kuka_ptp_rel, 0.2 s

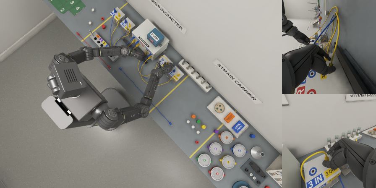R joints 32 20 -37 75 -3 -48 104, 675 -164 145, 51 47 -72, 67 -74 -1, 13, tips 12 21 104, 13 57 105, 5 36 62, -8 34 55, -18 33 50. L joints 30 19 -50 65 80 -21 -106, 598 47 52, 73 -7 -68, 1 100 -10, 12, tips 13 -22 104, 13 -57 105, 5 -36 62, -8 -34 54, -18 -33 49. Torso joints 859. Base. Camera 216 -331 1428, 9 10 -99, 73 -68 0

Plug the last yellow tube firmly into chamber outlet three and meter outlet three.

R: PTP_REL {A1 -0.03, A2 -0.02, A3 0.05, A4 0.03, A5 -0.01, A6 -0.01, A7 -0.04}
R: GRIP(12.1)
R: SET_thumb({thumb_x -0.1, thumb_y 1.0, thumb_z 0.0})
L: PTP_REL {A1 -0.08, A2 -0.01, A3 0.12, A4 -0.04, A5 0.49, A6 0.09, A7 -0.62}
L: GRIP(11.0)
L: SET_thumb({thumb_x -0.7, thumb_y -1.5, thumb_z 0.1})
L: SET_ring({ring_x 0.0, ring_y 0.1, ring_z 1.1})
